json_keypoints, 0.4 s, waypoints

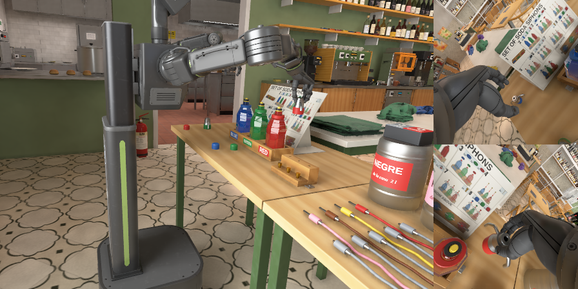R 540 -266 996, 1 -1 -100, 100 2 1, 26, tips 13 18 104, 20 57 105, 5 57 106, -9 35 47, -18 35 43. L 513 281 1063, 0 0 -100, -95 30 0, 50, tips 13 -8 105, 20 -70 105, 5 -71 105, -8 -34 55, -18 -33 50. Base. Camera -216 -1160 1123, 40 87 -28, 91 -40 5
{"right": {"points": [539.1, -265.3, 1116.0, 516.9, -266.5, 995.9, 562.7, -265.4, 996.2], "thumb": [12.6, 18.4, 104.0], "index": [19.7, 57.0, 105.0], "middle": [4.8, 56.7, 105.5], "ring": [-8.5, 35.2, 47.2], "little": [-18.1, 34.6, 42.6]}, "left": {"points": [513.0, 280.9, 1182.6, 479.3, 291.3, 1062.7, 545.9, 270.5, 1062.5], "thumb": [12.5, -8.1, 104.5], "index": [19.7, -70.4, 105.3], "middle": [5.2, -70.5, 105.1], "ring": [-8.5, -33.6, 55.2], "little": [-17.9, -32.5, 49.7]}, "base": [0.0, 0.0, 0.000]}

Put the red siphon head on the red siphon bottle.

{"right": {"points": [513.6, -235.3, 1143.0, 498.7, -241.2, 1023.0, 528.3, -230.2, 1022.9], "thumb": [14.0, 35.6, 100.3], "index": [18.7, 49.4, 103.1], "middle": [4.6, 47.9, 102.3], "ring": [-8.7, 35.4, 47.1], "little": [-17.4, 33.7, 43.4]}, "left": {"points": [513.3, 281.0, 1182.4, 479.4, 291.5, 1062.5, 546.0, 270.7, 1062.2], "thumb": [12.4, -8.8, 104.9], "index": [20.4, -70.7, 105.2], "middle": [5.5, -69.9, 105.6], "ring": [-8.5, -33.6, 55.4], "little": [-17.4, -32.4, 49.2]}, "base": [0.4, -0.4, 0.000]}
